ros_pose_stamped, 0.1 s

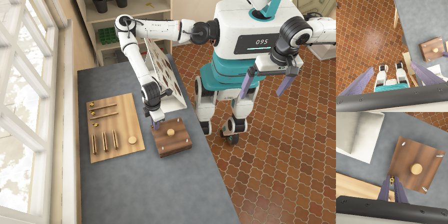R 309 -459 892, 0 0 -100, 92 39 0, 14. L 368 -56 1166, 0 0 -100, 0 -100 0, 128. Base. Camera 832 -431 1769, -56 4 -83, 8 100 -1
right_pose: {position: {x: 0.3086, y: -0.4593, z: 0.8923}, orientation: {x: -0.552, y: -0.834, z: 0.000, w: 0.001}}
right_gripper: {position: 0.0138}
left_pose: {position: {x: 0.3682, y: -0.0559, z: 1.1656}, orientation: {x: 1.000, y: 0.000, z: 0.000, w: 0.000}}
left_gripper: {position: 0.1280}
base: {forward: 0.0000, left: 0.0000, turn_left: 0.000}

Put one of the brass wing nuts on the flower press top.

right_pose: {position: {x: 0.3081, y: -0.4593, z: 0.8903}, orientation: {x: -0.719, y: -0.695, z: 0.001, w: -0.003}}
right_gripper: {position: 0.0000}
left_pose: {position: {x: 0.3685, y: -0.0562, z: 1.1654}, orientation: {x: 1.000, y: 0.000, z: 0.000, w: 0.000}}
base: {forward: 0.0001, left: 0.0001, turn_left: 0.000}
